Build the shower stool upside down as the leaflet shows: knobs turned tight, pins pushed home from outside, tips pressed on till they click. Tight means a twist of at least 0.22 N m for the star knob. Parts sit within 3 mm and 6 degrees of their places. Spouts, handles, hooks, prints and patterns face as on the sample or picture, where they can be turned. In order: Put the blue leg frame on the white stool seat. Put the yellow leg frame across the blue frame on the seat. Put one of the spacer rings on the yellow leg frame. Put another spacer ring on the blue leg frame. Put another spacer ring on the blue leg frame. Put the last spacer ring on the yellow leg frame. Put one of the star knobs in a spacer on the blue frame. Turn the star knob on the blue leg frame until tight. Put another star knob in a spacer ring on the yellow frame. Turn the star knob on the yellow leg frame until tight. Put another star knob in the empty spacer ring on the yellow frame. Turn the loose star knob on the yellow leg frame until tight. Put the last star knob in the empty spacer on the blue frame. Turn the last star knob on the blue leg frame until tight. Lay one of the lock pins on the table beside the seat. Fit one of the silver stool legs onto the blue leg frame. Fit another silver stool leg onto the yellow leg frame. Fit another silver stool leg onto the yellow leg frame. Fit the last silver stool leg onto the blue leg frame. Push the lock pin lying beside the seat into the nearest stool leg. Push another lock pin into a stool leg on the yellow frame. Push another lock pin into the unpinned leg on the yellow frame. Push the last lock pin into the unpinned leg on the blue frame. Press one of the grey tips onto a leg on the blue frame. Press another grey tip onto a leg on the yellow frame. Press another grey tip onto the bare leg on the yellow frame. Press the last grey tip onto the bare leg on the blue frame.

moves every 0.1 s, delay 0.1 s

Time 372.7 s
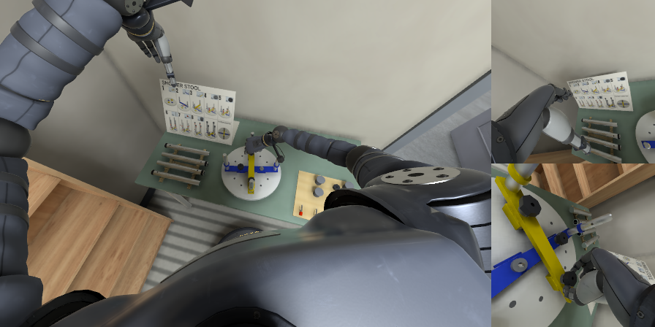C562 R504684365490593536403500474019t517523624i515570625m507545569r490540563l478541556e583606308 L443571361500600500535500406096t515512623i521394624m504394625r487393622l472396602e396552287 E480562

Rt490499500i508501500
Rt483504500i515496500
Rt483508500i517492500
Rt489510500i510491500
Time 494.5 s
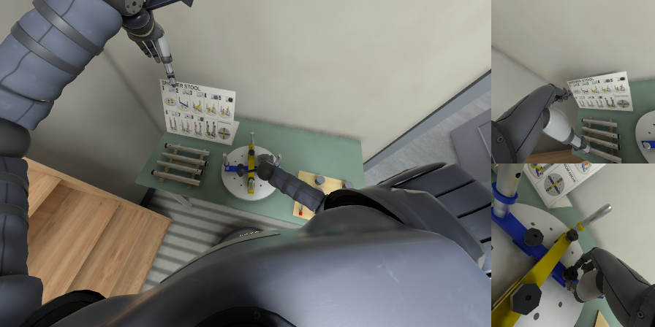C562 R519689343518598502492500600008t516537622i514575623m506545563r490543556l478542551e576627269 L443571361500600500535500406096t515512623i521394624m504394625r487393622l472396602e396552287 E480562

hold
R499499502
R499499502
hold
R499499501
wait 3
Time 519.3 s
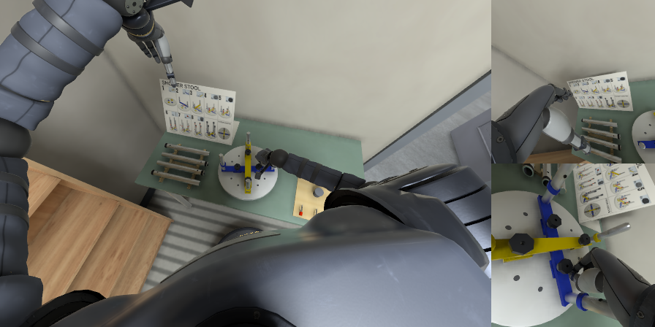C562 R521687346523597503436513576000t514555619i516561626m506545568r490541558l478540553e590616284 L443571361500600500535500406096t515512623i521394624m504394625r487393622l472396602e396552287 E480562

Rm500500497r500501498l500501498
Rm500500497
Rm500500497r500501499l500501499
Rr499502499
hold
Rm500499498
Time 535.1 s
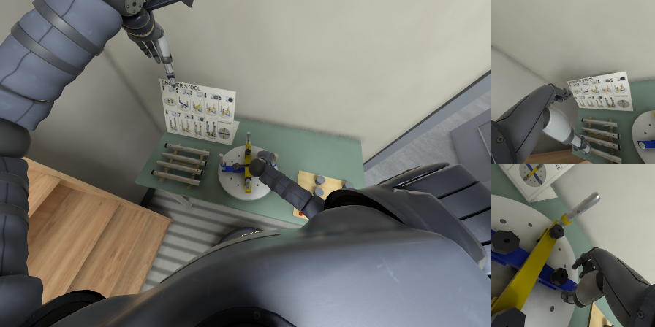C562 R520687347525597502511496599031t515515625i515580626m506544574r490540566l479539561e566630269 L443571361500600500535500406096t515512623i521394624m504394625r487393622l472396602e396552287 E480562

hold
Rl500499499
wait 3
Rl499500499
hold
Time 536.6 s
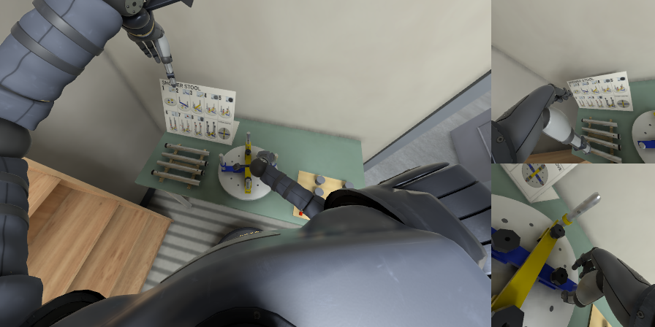C562 R520687347525597502507496600031t515515625i515579625m506544574r490540566l479539559e567630269 L444571361500600500535500406096t515512623i521394624m504394625r487393622l472396602e396552287 E480562

R500501500499497501500
R500501500499497501500
hold
R500501500500498500500
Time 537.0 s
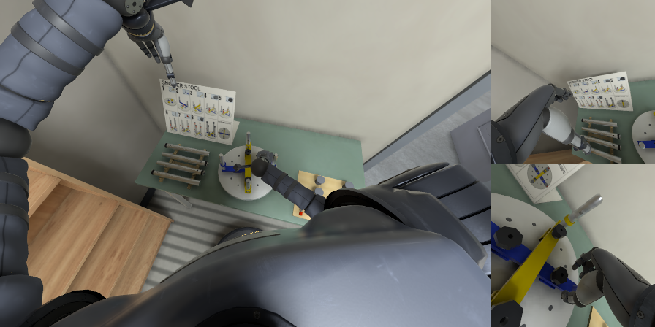C562 R520687347525597502504497600031t515515625i515579625m506544574r490540566l479539559e568629269 L443571361500600500535500406096t515512623i521394624m504394625r487393622l472396602e396552287 E480562

R500501500499497500500
R500501500499496500500
R500501500
R500501499500498501500
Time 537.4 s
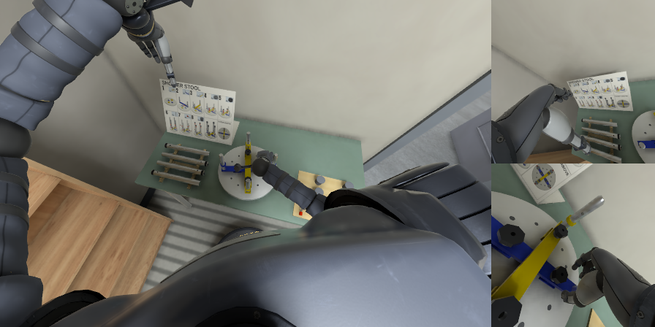C562 R520687347525597502500498600031t515515625i515579625m506544574r490540566l479539559e569629269 L443571361500600500535500406096t515512623i521394624m504394625r487393622l472396602e396552287 E480562

R500501499499498500500
hold
R500501500500500500500
hold
R500499500t500505500i500496500
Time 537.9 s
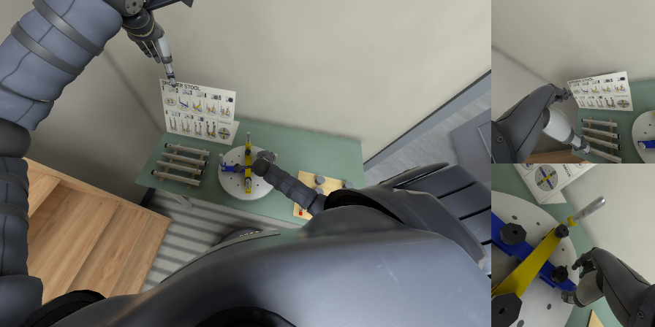C562 R520687347525597502498499600031t515515625i515579625m506544574r490540566l479539559e570629270 L443571361500600500535500406096t515512623i521394624m504394625r487393622l472396602e396552287 E480562

R499491500500499501500i500495500
R498483499500498501500t500505499
R492486498500494503500t501520495i502480496m500500498r500500498l500501499
R486496496499489505500t500500499i500498500m501500500r499500500l501500500
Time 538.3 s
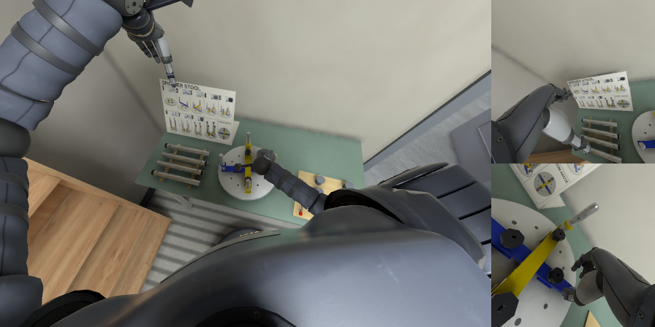C562 R518682347522597503494498600018t515524624i515571625m506543574r490540566l478539559e572628270 L443571361500600500535500406096t515512623i521394624m504394625r487393622l472396602e396552287 E480562

R486506496499489505500t500496501m500500501r500500501
R489512498499492504500r500500501l500500501
R494515499
R498515500t500499500
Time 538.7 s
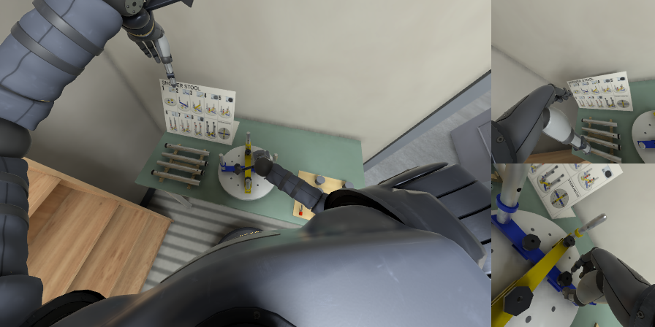C562 R513686346517599504482499598022t515521625i515573626m506543574r490540566l479539560e573628270 L443571361500600500535500406096t515512623i521394624m504394625r487393622l472396602e396552287 E480562

R500510500
R500504500
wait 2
Rt500505500i500495500
R501501499
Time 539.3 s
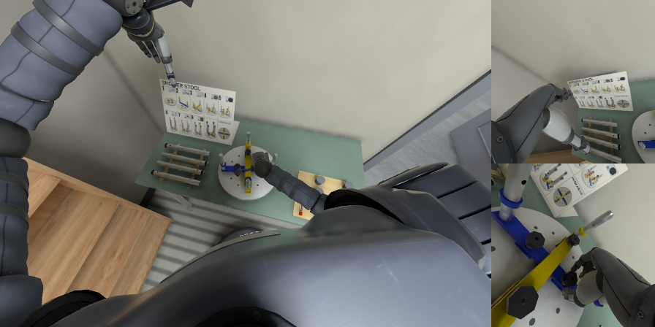C562 R513688346517599504482499598022t515521624i515573626m506543574r490540566l478539560e572628270 L443571361500600500535500406096t515512623i521394624m504394625r487393622l472396602e396552287 E480562

R501501499500505499500t500505500i500494500
R500501500499511499500t500504500i500499500
R500501500499515500500t500501500i500497499
R500501500500516500500t502523493i503475492m500500498r500500498l501500499e483504498
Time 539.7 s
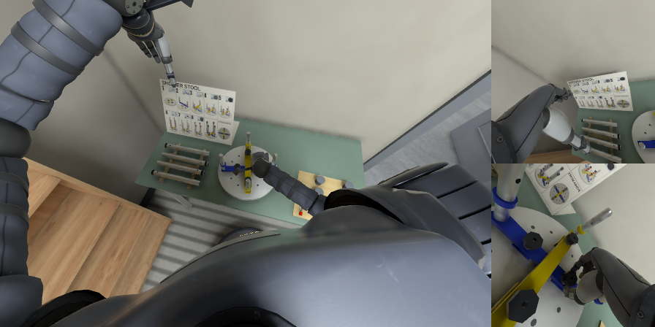C562 R514688346518598501492500600017t515525625i515570626m506543574r490540566l478539560e568629268 L443571361500600500535500406096t515512623i521394624m504394625r487393622l472396602e396552287 E480562

R499501500500516500500t506542480i508457478m500500497r500500497l501500497
R499501500500516500500t509553467i511448465m500500497r500500497
R499500500500517500500t512553466i512448464m500500497r500500497l501500497e484503504
R499500500500516500500t513552466i512448464m500500497r500500497l501500498e489501511
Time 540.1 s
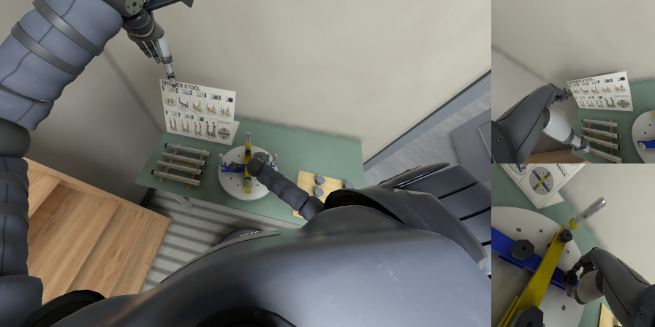C562 R514689345517598497516500599009t509531623i515567624m506543571r490540563l479539557e561631268 L443571361500600500535500406096t515512623i521394624m504394625r487393622l472396602e396552287 E480562

R498499502501515500500t515548468m500500497r500500497l500500498e492499514
R498499503500513500500t516547469m500500497r500500497l500500498e494498514
R497499503500508500500
Rt519545470m500500497r500501497l500501498
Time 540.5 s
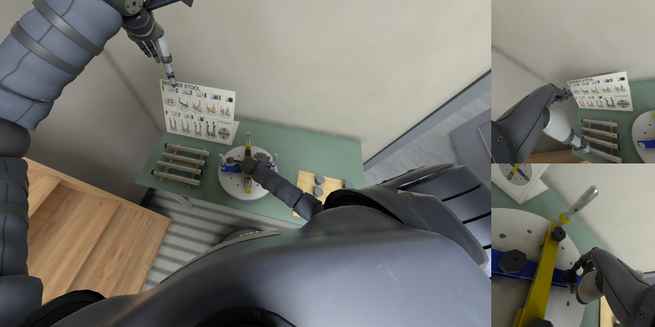C562 R514689345517598494536500593006t506535621i516568623m506543567r490540560l479539554e558630272 L443571361500600500535500406096t515512623i521394624m504394625r487393622l472396602e396552287 E480562

Rt520546469m500500497l500501498
hold
R500501500500500500500t521546469m500501498r499501499l500501498
hold
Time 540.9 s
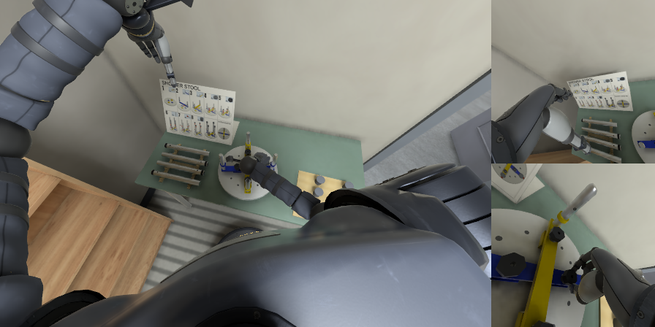C562 R514689345517598494537499593006t506535621i516568623m506543564r490541557l479540552e558630272 L443571361500600500535500406096t515512623i521394624m504394625r487393622l472396602e396552287 E480562

hold
Rt520545469i512447466m500501499r500501499l500501500
Rt519541475i509452473
Rt509519493i503477493
Rt499500500i500501500m500499501r500499501l500499500
Rt500499500i500502500
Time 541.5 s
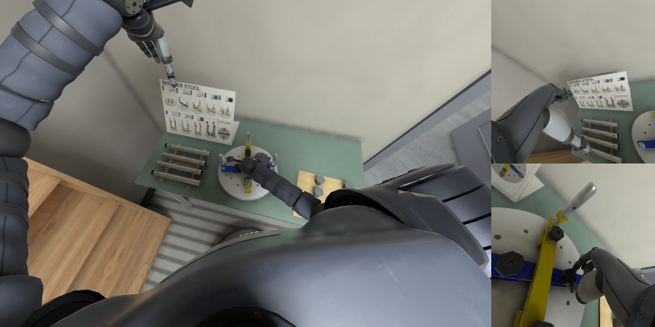C562 R514689345517598494537499593008t507534622i517567624m506545563r490542556l478542551e558630272 L443571361500600500535500406096t515512623i521394624m504394625r487393622l472396602e396552287 E480562

Rt500499499i499504500
Rt502499499
Rt502499500i500502500
hold
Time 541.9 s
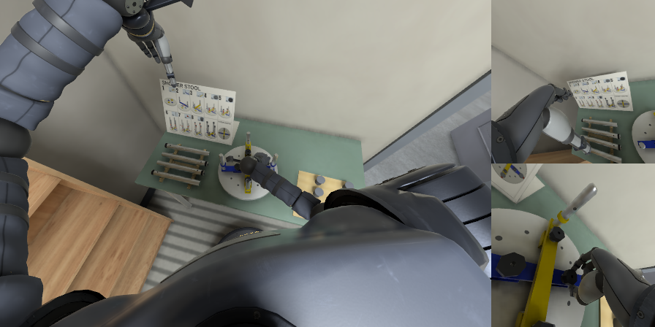C562 R514689345517598494537499593012t505531621i516572624m506544564r490541557l478541551e558630272 L443571361500600500535500406096t515512623i521394624m504394625r487393622l472396602e396552287 E480562

Rt502500500i500499500
Ri500497500
Rt502500500i500495500
R499500500t502501499i500494499
R497489501t503502499i500494499
R495475501t503503499i500494499
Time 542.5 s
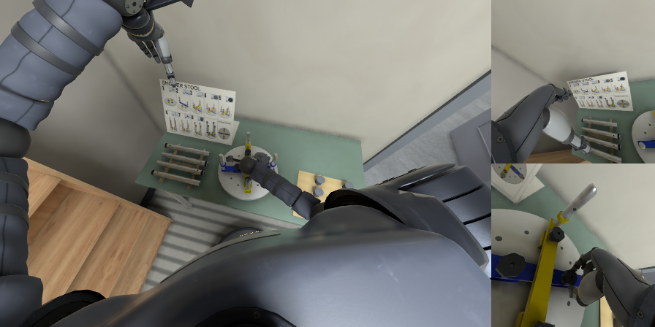C562 R514687345517598494537500593013t506529621i516569624m506544564r490541557l478541551e558630272 L443571361500600500535500406096t515512623i521394624m504394625r487393622l472396602e396552287 E480562

R494469501t503504499i501493499
R496473500t502497501i500499500m500500502r500500502l501500501
R498483500t503491503i499505502m500500506r500500504l501499504
Rt504490503i499507502m500499507r500499503l501499503
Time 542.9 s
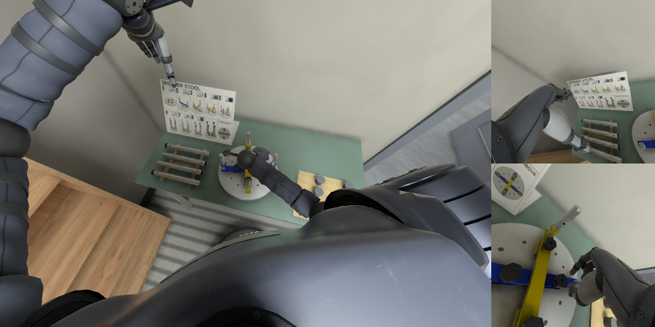C562 R512676345517598494537499593011t510529622i516566624m506544566r490541559l478541553e558630273 L444571361500600500535500406096t515512623i521394624m504394625r487393622l472396602e396552287 E480562

Rm500498505r500500502l501499505
Rt503497501i500503500m500499504r500500502
Rm500500502r500500502l500500501
Rt501497501i499504501m500501501r500500502
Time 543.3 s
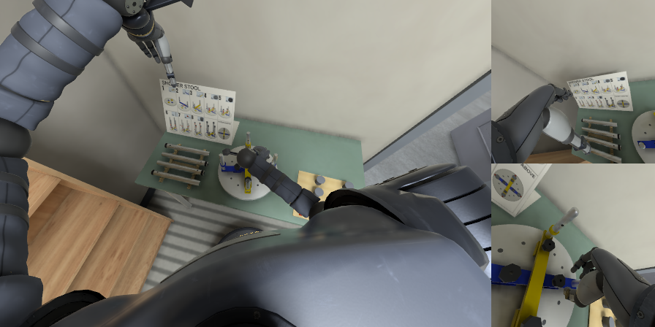C562 R512676345517598494537500593020t514522624i515571625m506542572r490540562l479539557e558630273 L443571361500600500535500406096t515512623i521394624m504394625r487393622l472396602e396552287 E480562

Rt500488502i499514502m500501501r500500502
Rt500477502i499525501r500500502l500500501
Rt501471499i501528498m500501502r500500502l500500502
Rt501478497i501520497r500500502
Rt501488497m500500501l500500502
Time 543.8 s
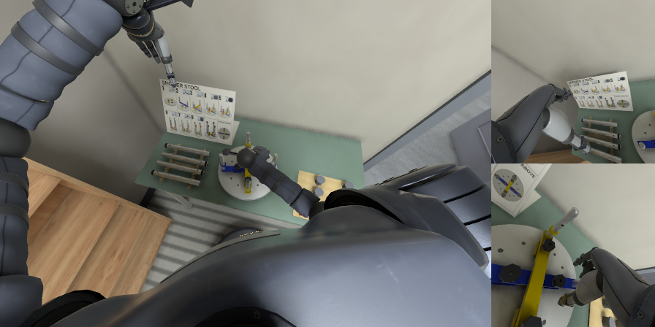C562 R512676345517598494537500593061t515496625i515600626m506544574r490540565l478540558e558630273 L443571361500600500535500406096t515512623i521394624m504394625r487393622l472396602e396552287 E480562

hold
Rl501500501
hold
R500500500t500506501i500498501
R499490499499498500500t500515501i500489501
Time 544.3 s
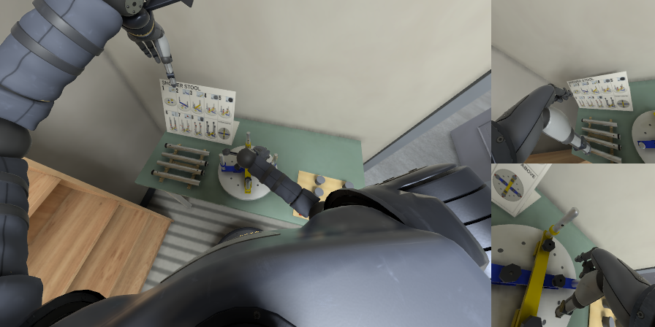C562 R512676345517598494537500593069t515489623i515603625m506544574r490540566l479540559e558630273 L443571361500600500535500406096t515512623i521394624m504394625r487393622l472396602e396552287 E480562

R498478497497495500500t500515499i500488501
R496473494495490500500t500512495i500488496e507497508
R492474491493486500500t500511488i500490489e508497511
R489476491492483499500t500511484i500488482
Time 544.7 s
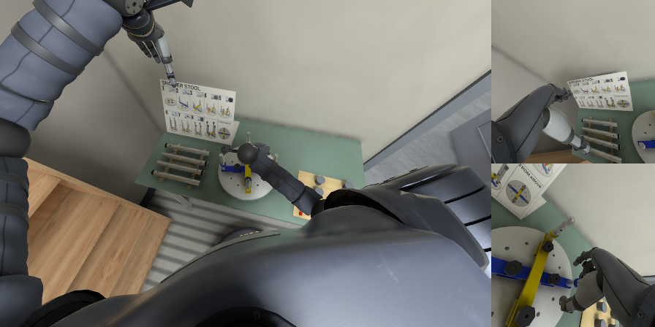C562 R510665343518598490524506597042t516508619i515586621m506544574r490540566l479540559e560630276 L443571361500600500535500406096t515512623i521394624m504394625r487393622l472396602e396552287 E480562

R489478491491483499500t501510487i501490486
R489481492491483500500t501513493i501490493
R489484492490483501500i501490499
R490488494490484503500t500504500i500495500
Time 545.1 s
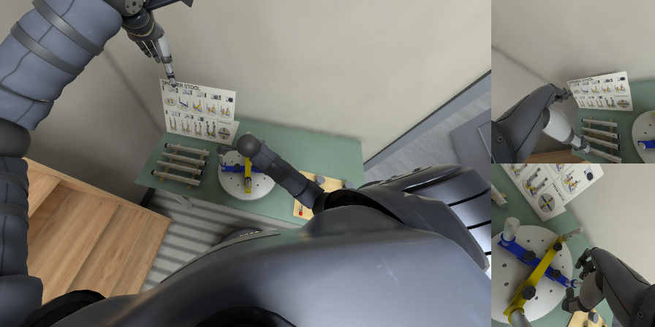C562 R506657339522596483502517599023t517521607i516574608m506544574r490540566l479540559e560629280 L443571361500600500535500406096t515512623i521394624m504394625r487393622l472396602e396552287 E480562

R490493495490485504500i501495500
R491499497489485506500t500499500
R492503499489486507500
R493508500489487509500t501504500
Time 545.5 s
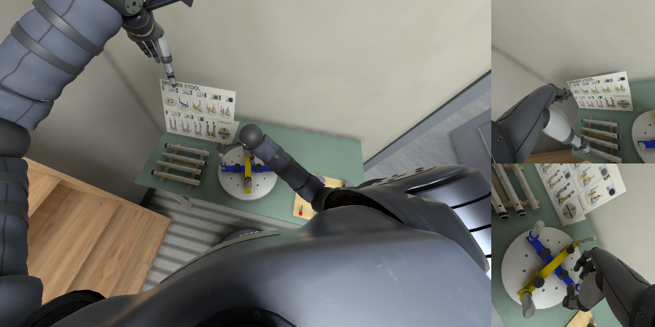C562 R501654337520594472475533591018t517523607i517567608m506544574r490540566l479540559e560627284 L443571361500600500535500406096t515512623i521394624m504394625r487393622l472396602e396552287 E480562

R493511501489488510500t500503499i500496499
R494514502488489510500t500501500i500499500
R495517502488490511500t500502499i500497499
R495520503488491512500i500502500
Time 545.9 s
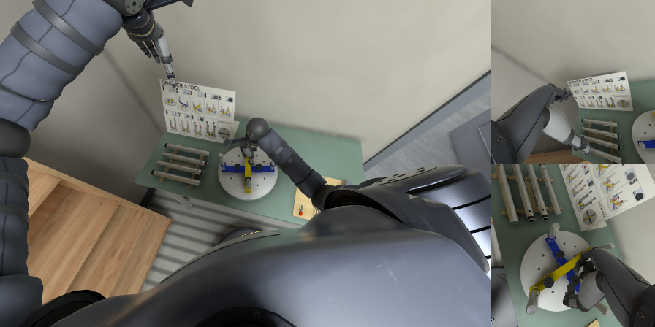C562 R498660337512590458455543579014t517526606i518566608m506543574r490540566l479540559e561627286 L443571361500600500535500406096t515512623i521394624m504394625r487393622l472396602e396552287 E480562

R496522503489491512500
R499522501490490512500
R502523498490489512500
R509523491492489512500t500499501
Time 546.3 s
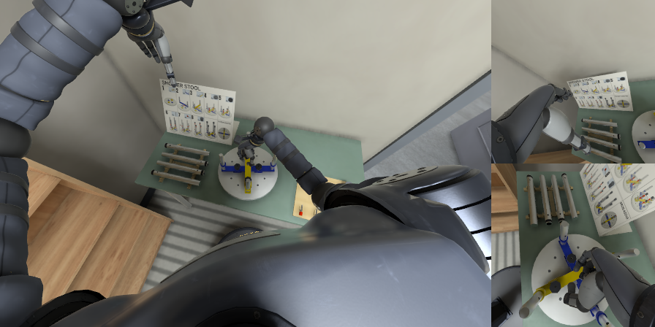C562 R497669337504583445437545563013t517527606i518567608m506543574r490540566l479540559e561626287 L444571361500600500535500406096t515512623i521394624m504394625r487393622l472396602e396552287 E480562

R517523484495488512500
R527520474501488511500
R536515467506490509500
R541509462510492506500
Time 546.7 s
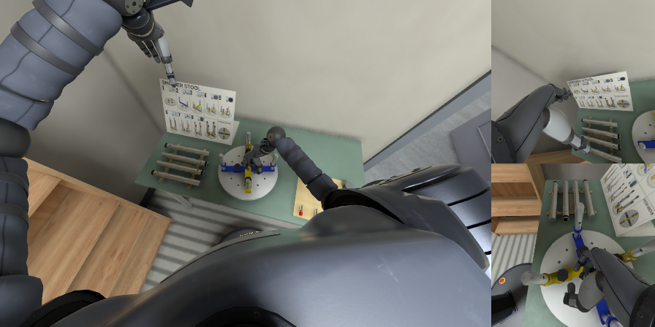C562 R508677327501584445421534551014t517527607i518567608m506543574r490540566l479540559e573626277 L443571361500600500535500406096t515512623i521394624m504394625r487393622l472396602e396552287 E480562

R543505462513494503500
R543505462514494502500
R543507464514493502500
R544508466514492502500e538473450
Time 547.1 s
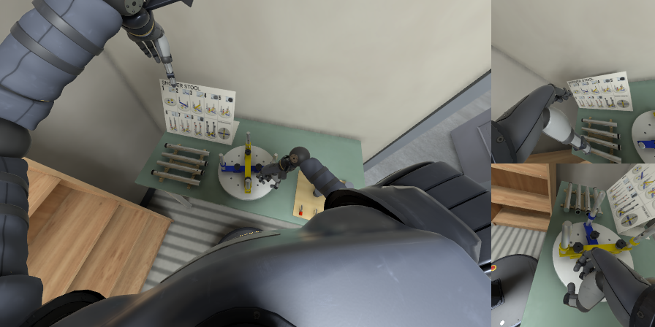C562 R524678314501592461415522549014t517527607i518567608m506543574r490540566l479540559e588622262 L443571361500600500535500406096t515512623i521394624m504394625r487393622l472396602e396552287 E480562

R545510467515491502500
R546512468515491502500
R546514470515490501500
R546515472515489501500
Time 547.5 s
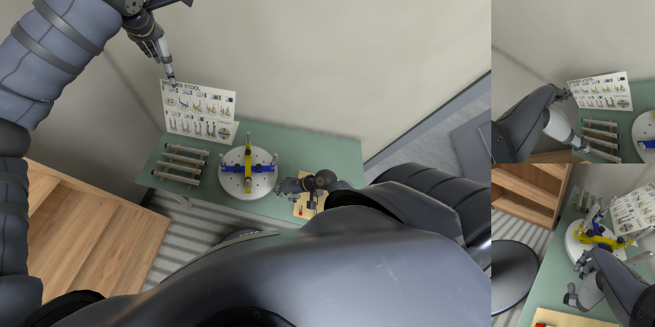C562 R546683300502599485408507539014t517527607i518567608m506543574r490540566l479540559e607605238 L443571361500600500535500406096t515512623i521394624m504394625r487393622l472396602e396552287 E480562

R544516475514489501500e519466476
R537514480512491500500
R527511485509493499500
R515507492505495499500
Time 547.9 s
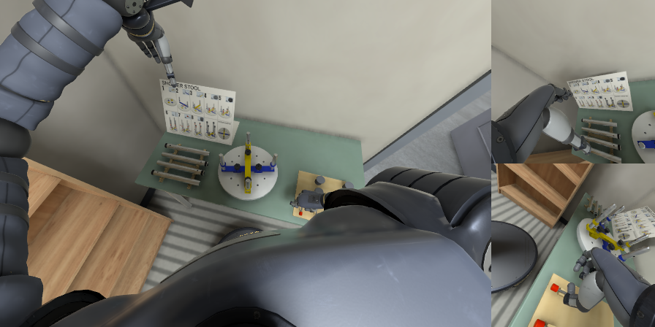C562 R562689292502600503404501528014t517527607i518567608m506543574r490540566l479540559e612593230 L443571361500600500535500406096t515512623i521394624m504394625r487393622l472396602e396552287 E480562

R505503497502498500500
hold
hold
hold
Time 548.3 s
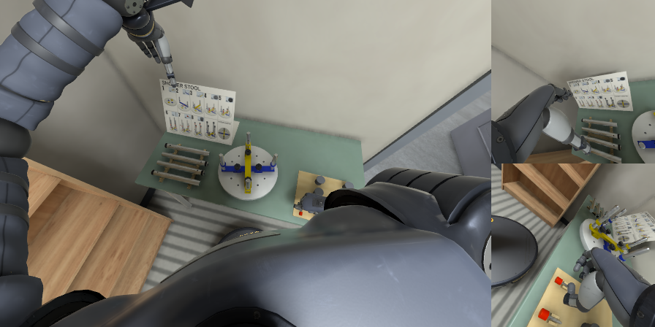C562 R563689291502600505403500526014t517527607i518567608m506543574r490540566l479540559e613593229 L443571361500600500535500406096t515512623i521394624m504394625r487393622l472396602e396552287 E480562

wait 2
R499512499
R499523498500501500500
R499529498
R500530499
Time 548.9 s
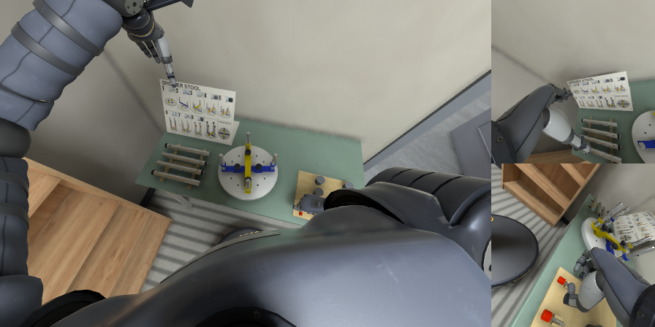C562 R563694291502600505404500526014t517527607i518567608m506543574r490540566l479540559e611596230 L443571361500600500535500406096t515512623i521394624m504394625r487393622l472396602e396552287 E480562

R500526499
R500520499
R500511500
hold
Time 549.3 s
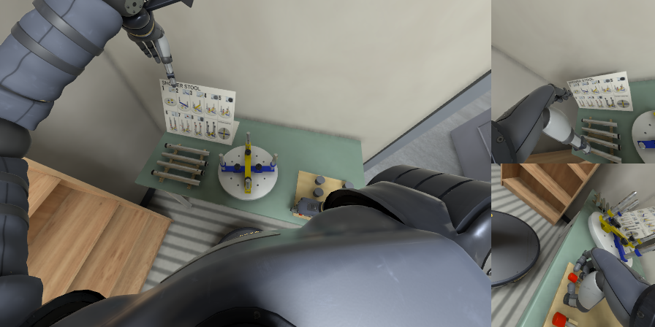C562 R563705291502600505404500527014t517527607i518567608m506543574r490540566l479540559e606603232 L443571361500600500535500406096t515512623i521394624m504394625r487393622l472396602e396552287 E480562

hold
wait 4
Rt500505500i500495501
hold
Ri500495500
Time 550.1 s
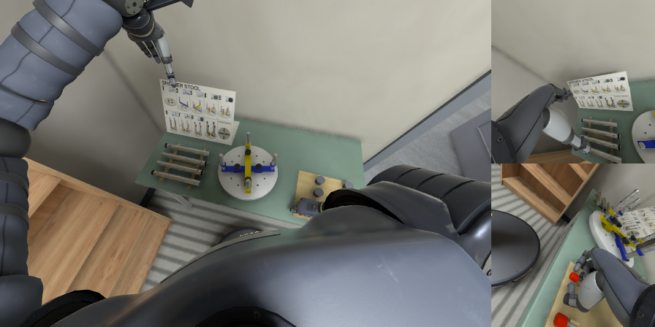C562 R563705291502600505404500527010t517529607i518565608m506543574r490540566l479540559e606603232 L443571361500600500535500406096t515512623i521394624m504394625r487393622l472396602e396552287 E480562

Ri501495500
Ri501495500
Rt501502500i501495500
Rt501499499i500499499
